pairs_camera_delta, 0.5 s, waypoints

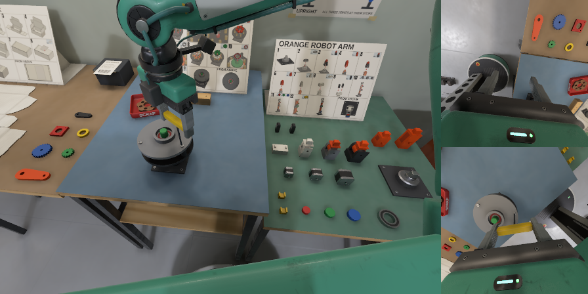R -97 -53 430, 0 63 78, 74 53 -42, 71. L -440 -5 327, 0 64 77, 13 -76 63, 70. Base. Camera 486, 0 -64 -77

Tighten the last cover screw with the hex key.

R: position x=+0 y=-1 z=+2 rotation rx=+0.0 ry=-42.3 rz=-51.8 grip=-10 | L: position x=+0 y=+0 z=+1 rotation rx=+0.0 ry=-0.2 rz=+0.2 | base forward=+0 left=+0 turn_left=+0.0
